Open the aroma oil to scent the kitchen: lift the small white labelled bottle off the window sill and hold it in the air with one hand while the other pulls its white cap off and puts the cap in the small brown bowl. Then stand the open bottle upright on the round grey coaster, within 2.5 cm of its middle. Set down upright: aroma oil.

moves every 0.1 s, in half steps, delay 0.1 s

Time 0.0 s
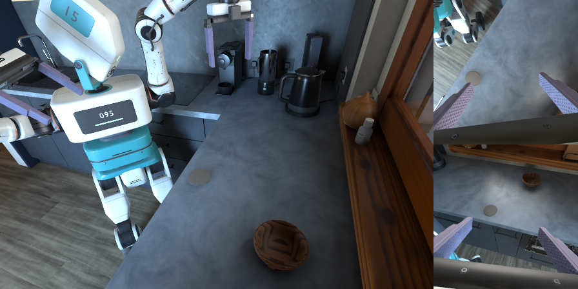C537 R396564386575566495483511402128e299573364 L509561447500600500590500543128e443529455

hold
L504502499502504500500
L512506498504508497495
L522510497507514493500
L532514496509522491496
L538518495511528490500
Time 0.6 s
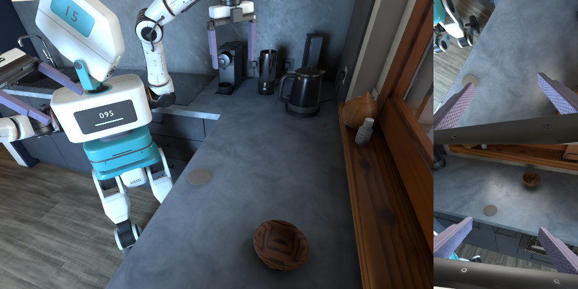C537 R396564386575566495483511402128e299573364 L512562446504600504593495535119e444530454

L542520496512530488496
L544520496514532486500
L544518494514532486496e499504492
L544518494514530488500e501502494
L546518494512530488496
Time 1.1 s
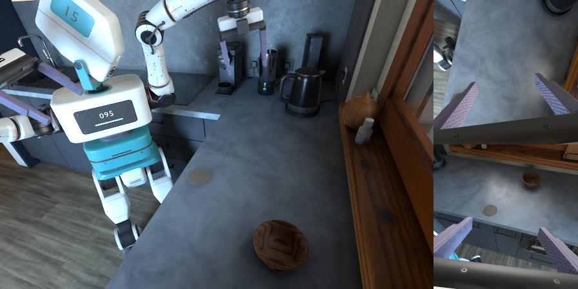C537 R396564386575566495483511402128e299573364 L525568445519597514598481502111e445532450

L545518492512532488500
L543518492514532486496
L543518492514532486500
L543516492512530488496
L546516494512530488500
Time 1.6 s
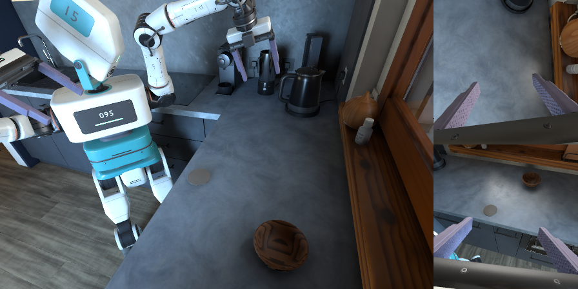C537 R396564386575566495483511402128e299573364 L536573443533592518592472472099e444533448

L545518492512532486496e496500503
L543518490512532486500e495498505
L543516492512530488496e498498500
L545516492514530488500e497502492
L545518490514532486496e496508486
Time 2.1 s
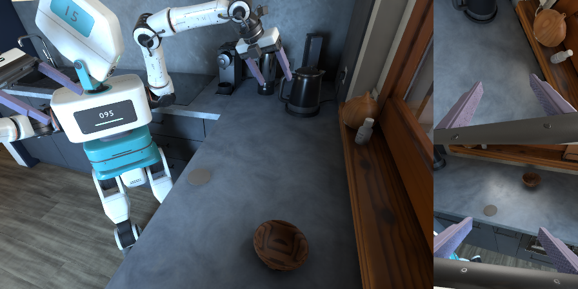C537 R396564386575566495483511402128e299573364 L550578440550585517574468440091e444533447

L543518488512532486500e497506492
L543516490512532488496
L543516490512532488500
L543518488512530486496
L543516488512530486500
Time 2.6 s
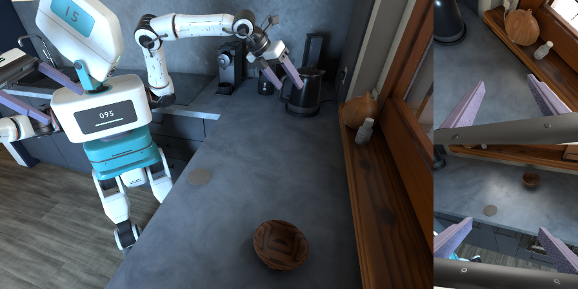C537 R396564386575566495483511402128e299573364 L561582437563577510550469419079e445533447

L543516488514532488496e512502498
L543518488514532488500e516502498
L543518488512530488496e520498513
L541516488512530488500
L541516488512532486496
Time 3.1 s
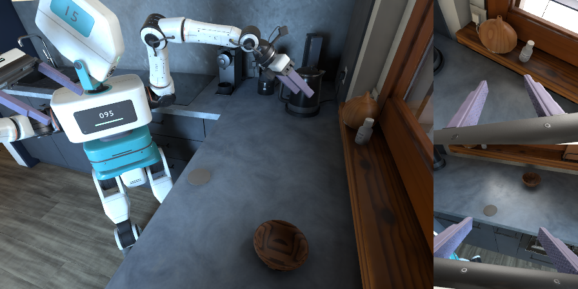C537 R396564386575566495483511402128e299573364 L573587434573569499521477405071e450533448

L544520486512532486500
L546522485512532488496
L550524483512532488500
L556526480512532488496
L563534477512530488500
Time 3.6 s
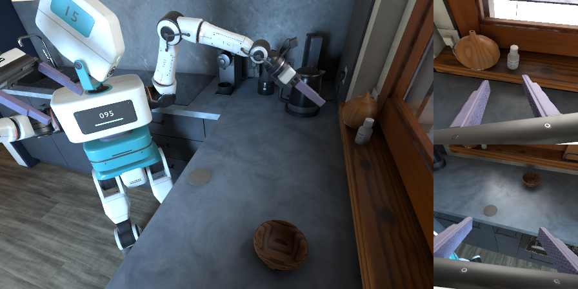C537 R396564386575566495483511402128e299573364 L586593430578561484488489401059e461533458

L573542475512530488500
L571544476509524491500
L564542479505514493500
L550532481501508496500
L535522487
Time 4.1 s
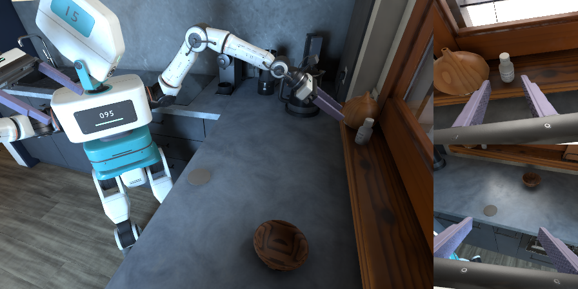C537 R396564386575566495483511402128e299573364 L604605423578556473468500405059e482543465

L518514495500500498500
L506504497
L500500498500500500500
L500500500
hold
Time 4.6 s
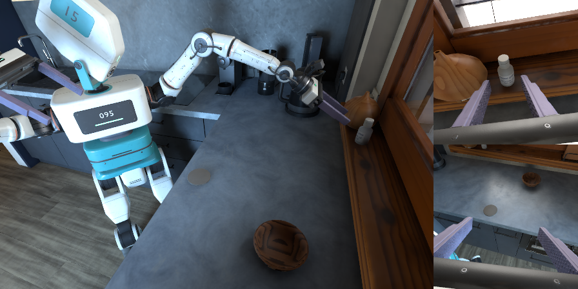C537 R396564386575566495483511402128e299573364 L608607422578556473467500406059e487547465

L510504497
L523508491
L542516484
L557524478
L561530477
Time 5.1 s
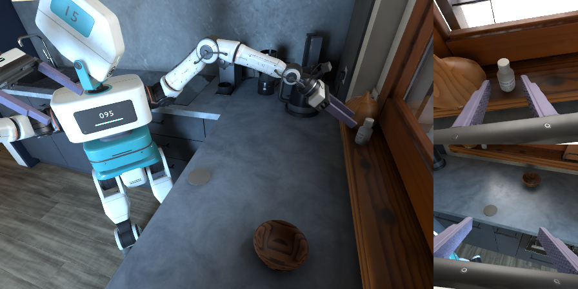C537 R396564386575566495483511402128e299573364 L615609419578556473467500406059e492552463

L555534478
L544528482
L531520490
L517512494
hold
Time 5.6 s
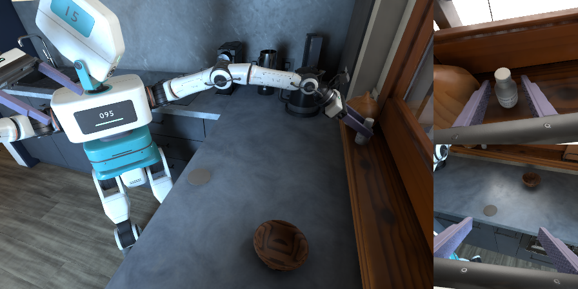C537 R396564386575566495483511402128e299573364 L627617415578556473467500406059e503575455

hold
L500498500500500500460
L500500500500500500460
L500502502500500500460
L500500500
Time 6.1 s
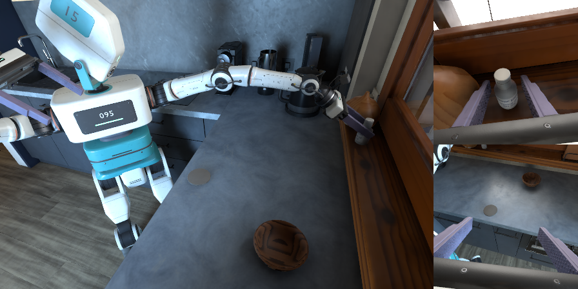C537 R396564386575566495483511402128e299573364 L627617415578556473467500406059e503576455

hold
L500500500500500500460
L500500500500500500490
L500500500500500500490
L500500500500500500490
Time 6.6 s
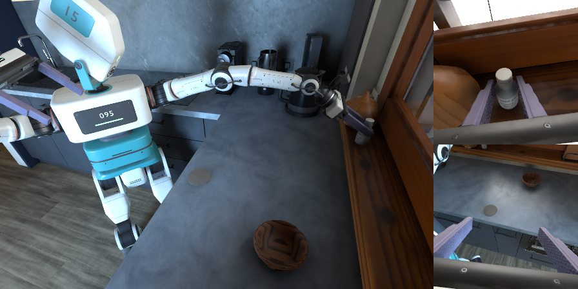C537 R396564386575566495483511402128e299573364 L627617415578556472467500406041e503576455

hold
hold
hold
hold
L494486501
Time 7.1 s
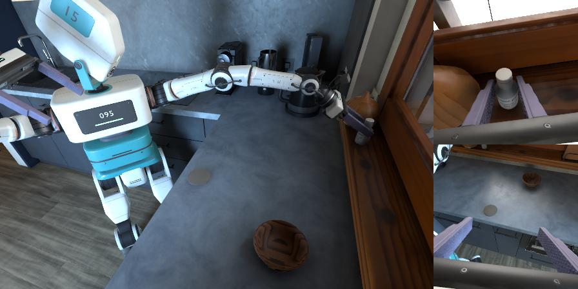C537 R396564386575566495483511402128e299573364 L627617415578556472467500406041e503576455

R502502500 L486472504e481466493
R512508500500498498500 L465458509e460430486
R526514498499498496493 L442454518e442404490
R548526497499496494500 L424458519500504500500e433396510
R568538496497494492487 L411470511500510500500e434402530
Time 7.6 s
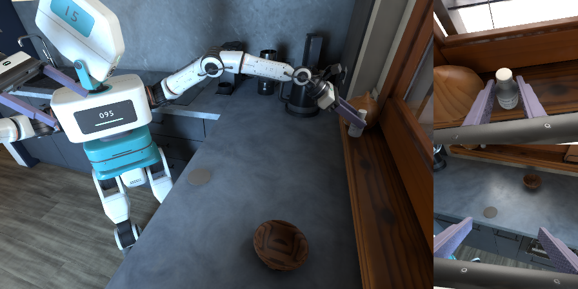C537 R400566385576565496485511402128e300574363 L618608417578555472466500406041e495561454

R580544497497492492500 L404484491502516502500e442418549
R586546496499492490481 L402498476502522502500e456436561
R588548496498492488500 L402506463500526502500
R588546496496490488494 L403512457500530502500
R578542495497492490500 L413512460500528502500e483478553
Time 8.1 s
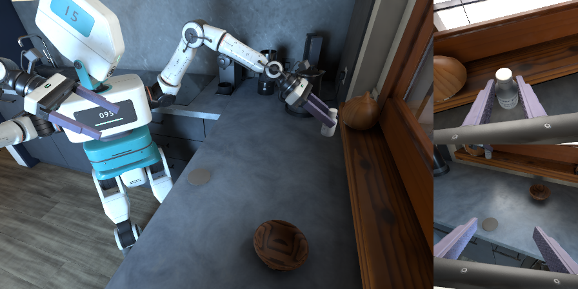C537 R426580384582558501495509401103e314582357 L588606412571556456447501415041e479538472

R568536496499494492500 L426510464500524502500e482484529
R564534495499494492494 L428510466500524502500e478486513
R570538494497494490500 L422512463500526500500e475484506
R578542495496494488494 L414512462500528500500e470482502
R584546496496492488500 L406512461500530500500e467482495
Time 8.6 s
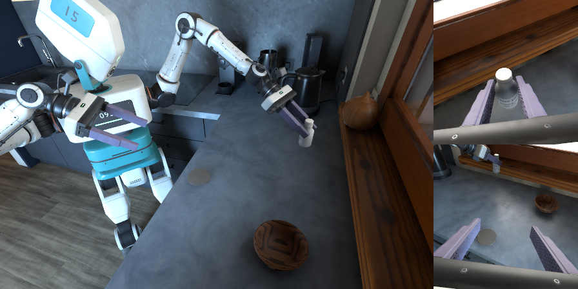C537 R443590383585552505501508400091e323589354 L569609403560556443431500428041e474535476

R588548496499492490494 L403512459500530500500e464482485
R588548496499492490500 L401514457500530500500e457484470
R588548496496492488494 L401516459500530500500e451486452
R588548494496492488500 L401516459500530500500e447490441
R588546494496492488494 L401514459500530500500e444496435
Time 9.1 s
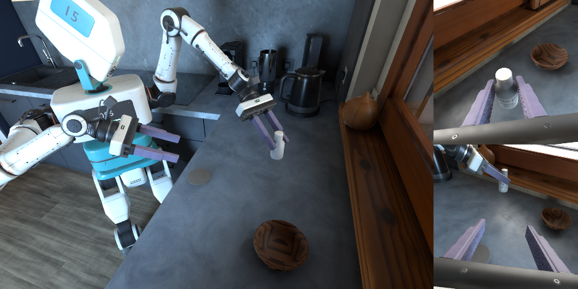C537 R468603382589544511510505401079e339599354 L542613392542556428413500450041e463530471

R586546494496492488500 L402514461500530502500e444502431
R584546494499492490496 L406514463500530502500e444508431
R574542496499494492500 L417512469500526500500e449514437
R562534495499496492500 L432510473500522500500e456516446
R544522496499498492500 L449506481500516500500e468514462
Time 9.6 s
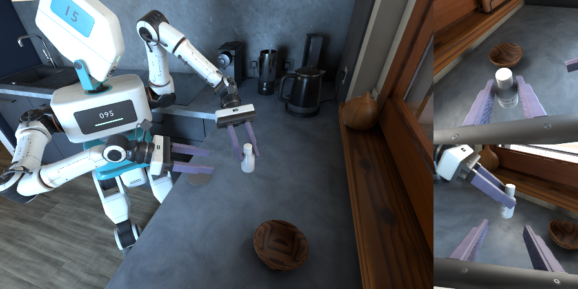C537 R490616381591537517518501402069e355610360 L517616383522556420403500474041e447531453

R530514496497498494500 L466506487500510500500e481510477
R516508498 L483502494e492504489
Le500502498
hold
L500500500
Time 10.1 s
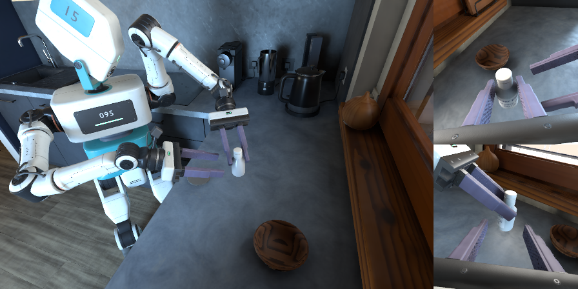C537 R496619380592534518520500402069e361613363 L511617380516556419402500480041e442533447

hold
hold
R512504502
R527510506
R540516511
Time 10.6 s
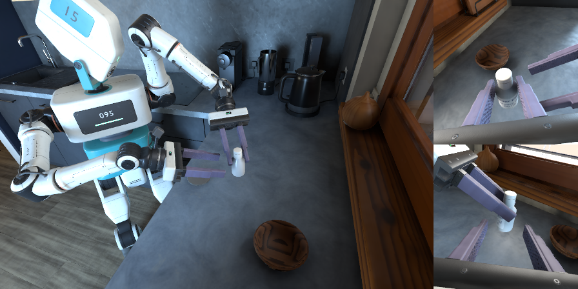C537 R498619381592534518520500402069e362613363 L511617380517556419402500480041e442533447

R548518509
R552520509 L500500500500502500500
R550518509
R537514507
R525508505
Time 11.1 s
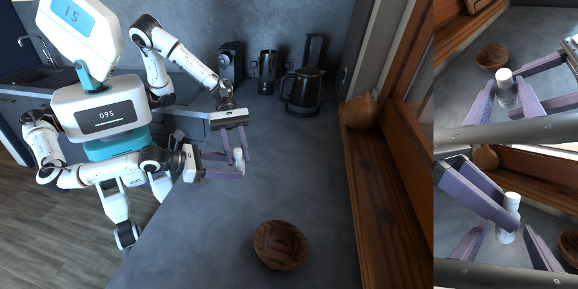C537 R511624383592534519520500402069e374614371 L511617380516556419402500481041e442533447

R512504502
hold
hold
R498500500500500500460
R500500500500500500460
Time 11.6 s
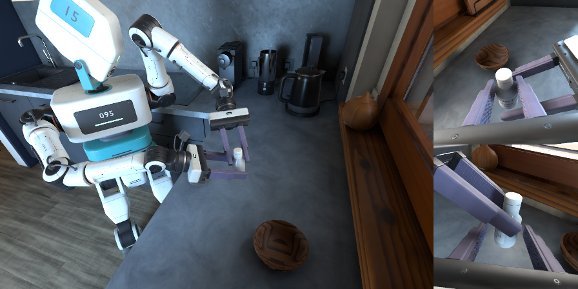C537 R513625384592534518520500402069e377614374 L511617380516556419402500481041e442533447

R500500500500500500460
hold
hold
hold
hold
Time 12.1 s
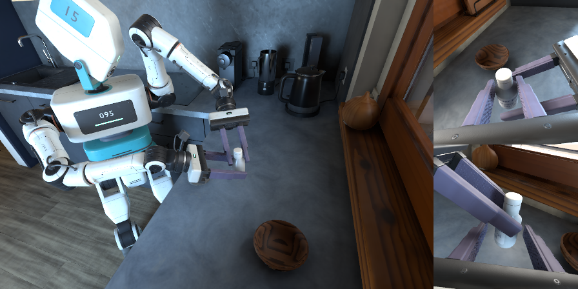C537 R513625384592534518520500402066e377614374 L511617380516556419402500481041e442533447

R500500498500500500460
R500500502500500500490 L500498500
R500500502500500500490
R500500500500500500490
R500500500
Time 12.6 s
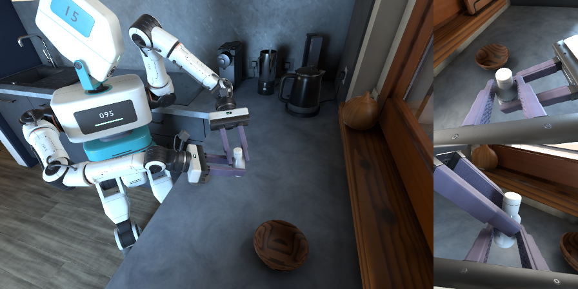C537 R513625384592534518519500402041e377614374 L511617380516556419402500481041e442533447

hold
hold
hold
hold
L500500500500500500511
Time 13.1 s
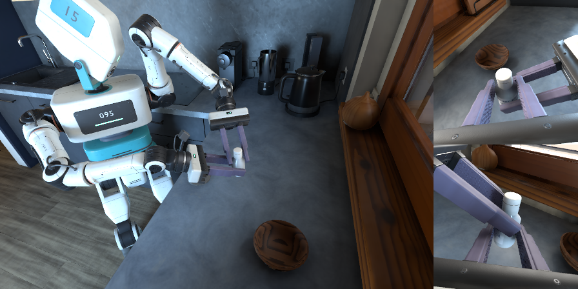C537 R513625384592534518519500402041e377614374 L511617380516556419402500481041e442533447

hold
hold
hold
L500500500
hold
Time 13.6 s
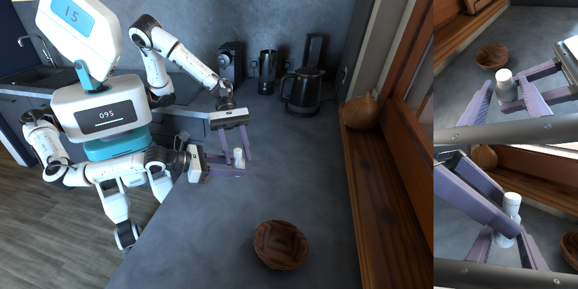C537 R513625384592534518519500402041e377614374 L511617380516556419402500481052e442533447

L500496500502500502500
L500486500508500503500e479502491
L500476502514500502500e461508481
L496470503521500503500e457510480
L498470502521500505500
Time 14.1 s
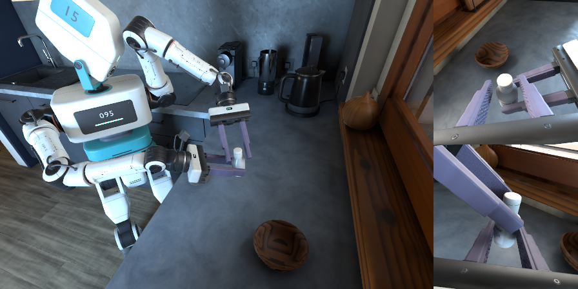C537 R513625384592534518519500402041e377614374 L510614380515563424402500481052e437534445

L501476504515498504500
L500486502508500501500
L500494500504500499500
hold
hold
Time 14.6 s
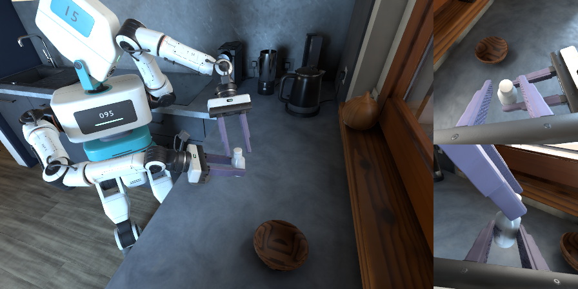C537 R513625384592534518519500402041e377614374 L510609381514571431402500481052e432535442

L500500500500500500460
L500500500500500500460
L500500500500500500460
L500500500500500500460
L500500500500500500490
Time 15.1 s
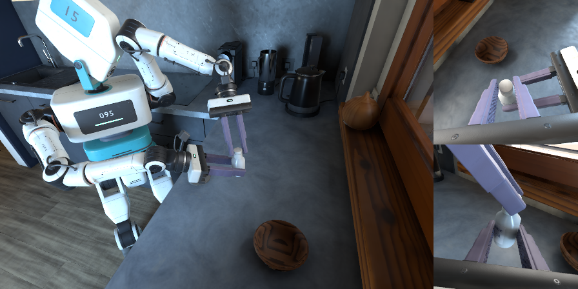C537 R513625384592534518519500402041e377614374 L510609381514571431402500481030e432535442

L500500500500500500490
L500500500500500500490
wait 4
Le503494510
Le511486523
L500500502e517482532
L498496502e510486525
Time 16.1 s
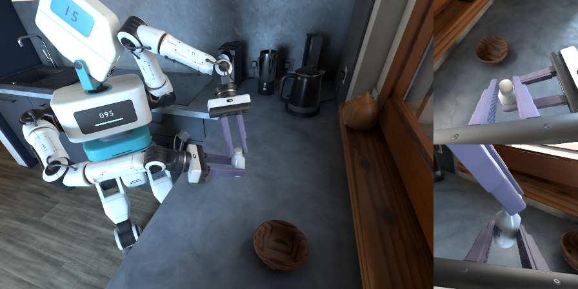C537 R513625384592534518519500402041e377614374 L510609381514571431402500481029e433534445

L498488500e497498507
L500474500e490502497
L500464500e491496505
L500462500e497490519
L500468500e499490522
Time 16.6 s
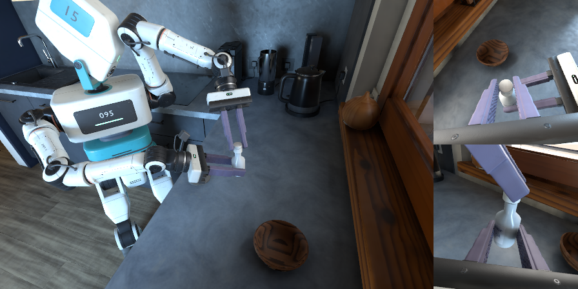C537 R513625384592534518519500402041e377614374 L510603381514571431402500481029e433532448

L500478500
hold
L500498500
hold
hold
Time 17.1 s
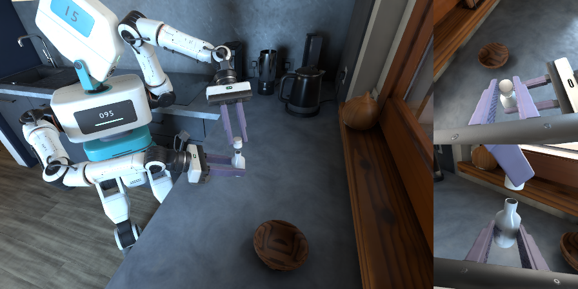C537 R513625384592534518519500402041e377614374 L510599381514571431402500481029e432531451

R488504504 L506502483e503508481
R473508506 L515504466e509520460
R454516506 L526508442e524526452
R439520515 L533510423
R428526520 L540512410
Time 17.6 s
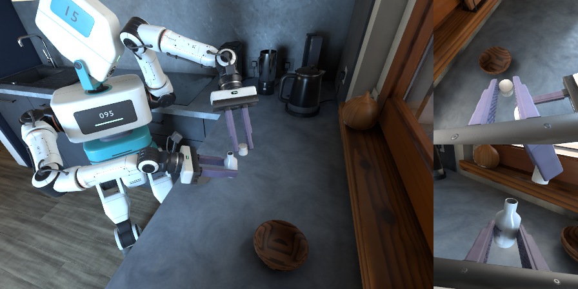C537 R506627385592534517519499402041e371616369 L514600371513571431402500481029e435534444

R420528521 L541514405498498498500
R420528519502500500500 L543522405
R424528519 L542532409e546560443
R436522517500500502500 L541548417e540574438
R447518514 L533562423496498501500e537578446
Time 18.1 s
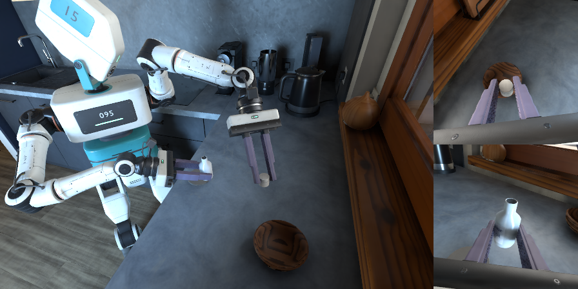C537 R485635391593534517518500402041e352624361 L526607346514572431402500480029e449547429

R463512509 L529574433e534576457
R477508507 L526580444498498498500e531574463
R488504504500500500500 L522574454e526568470
L519562465e521562477
L514546474e516548486
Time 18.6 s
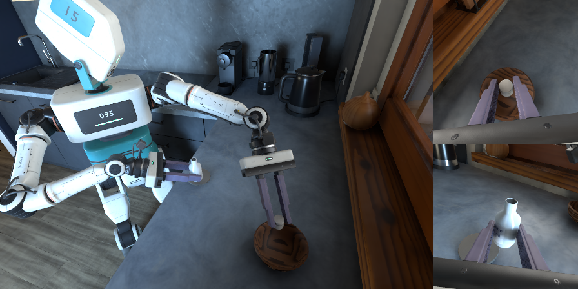C537 R477637392592534517518500402041e344628360 L532627330514571431402500480029e459568417

L508530483
L503514493
hold
L500500500
hold
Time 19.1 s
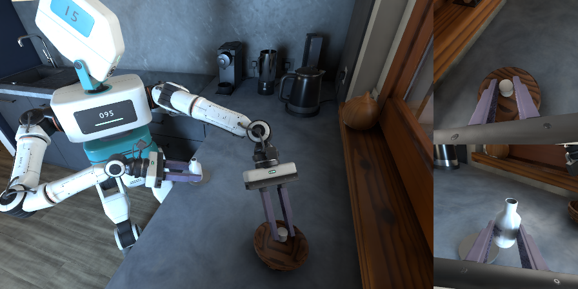C537 R477637393592534517518500402041e344628360 L534633327515570431402500479029e462576415

L500502500
L500512500
L500526500
L498542500
L498554498
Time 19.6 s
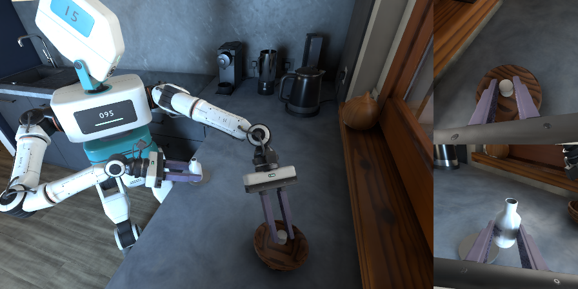C537 R477637393592534517518500402041e344628360 L534637327515571431402500479029e462577414

L498554498
L502544500500498500500e497530490
L500532502
L498522500500500500510
L500510500
